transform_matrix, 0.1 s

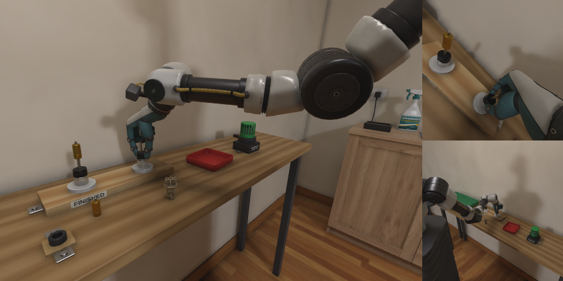R 573 -460 869, 0 0 -100, 89 -46 0, 11, tips 13 29 125, 17 65 126, 6 44 70, -10 41 62, -22 41 56. Base. Camera 358 55 1068, 5 -96 -28, -100 -6 4
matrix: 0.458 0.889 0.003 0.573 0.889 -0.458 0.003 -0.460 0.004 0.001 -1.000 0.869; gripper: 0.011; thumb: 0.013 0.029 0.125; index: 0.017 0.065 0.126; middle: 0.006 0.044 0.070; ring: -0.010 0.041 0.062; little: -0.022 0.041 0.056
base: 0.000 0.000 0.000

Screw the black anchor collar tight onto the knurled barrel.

matrix: 0.458 0.889 0.002 0.573 0.889 -0.458 0.004 -0.460 0.004 0.000 -1.000 0.870; gripper: 0.012; thumb: 0.015 0.026 0.124; index: 0.015 0.068 0.126; middle: 0.006 0.044 0.069; little: -0.022 0.041 0.055
